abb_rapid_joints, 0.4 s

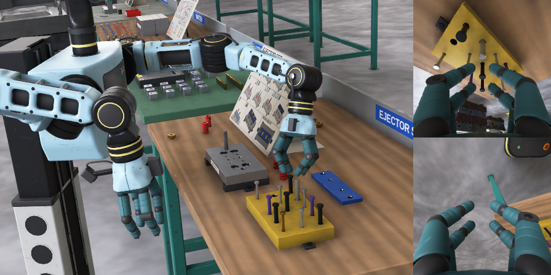R joints 51 137 -54 134 -66 68 93, 270 -451 1020, 14 0 -99, 0 100 0, 22, tips 19 -19 131, 19 19 131, -19 19 131, -19 -20 131. L joints 93 5 -101 53 -62 76 19, 540 -41 942, -15 -31 -94, 91 -42 -1, 19, tips 19 18 131, 19 -18 131, -19 -18 131, -19 18 131. Torso joints 687. Base. Camera 521 -1387 1521, -13 93 -34, 99 11 -8
T_ROB_R: MoveAbsJ [50.6,136.5,-54.2,134.0,-66.0,67.6,93.3], vmax, fine, tool0;
T_ROB_R: g_MoveTo 22.5;
T_ROB_R: Set_thumb [18.6,-19.2,131.2];
T_ROB_R: Set_index [18.6,19.5,131.3];
T_ROB_R: Set_middle [-18.6,19.5,131.3];
T_ROB_R: Set_ring [-18.6,-19.5,131.3];
T_ROB_L: MoveAbsJ [92.9,4.5,-101.3,52.5,-61.8,76.2,18.8], vmax, fine, tool0;
T_ROB_L: g_MoveTo 19.1;
T_ROB_L: Set_thumb [18.6,17.5,130.8];
T_ROB_L: Set_index [18.6,-17.8,130.8];
T_ROB_L: Set_middle [-18.6,-17.6,131.0];
T_ROB_L: Set_ring [-18.6,17.7,130.9];
Set_torso [686.5];
Set_base [0.0,0.0,0.0];

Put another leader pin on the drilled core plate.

T_ROB_R: MoveAbsJ [50.6,136.5,-54.2,133.9,-66.0,67.6,93.3], vmax, fine, tool0;
T_ROB_R: Set_thumb [18.6,-18.7,131.2];
T_ROB_R: Set_index [18.6,19.2,131.4];
T_ROB_R: Set_middle [-18.6,19.2,131.4];
T_ROB_R: Set_ring [-18.6,-19.9,131.4];
T_ROB_L: MoveAbsJ [92.5,4.6,-101.6,52.7,-62.1,75.4,18.8], vmax, fine, tool0;
T_ROB_L: g_MoveTo 18.7;
T_ROB_L: Set_thumb [18.6,16.7,131.0];
T_ROB_L: Set_middle [-18.6,-17.3,130.9];
T_ROB_L: Set_ring [-18.6,17.4,130.8];
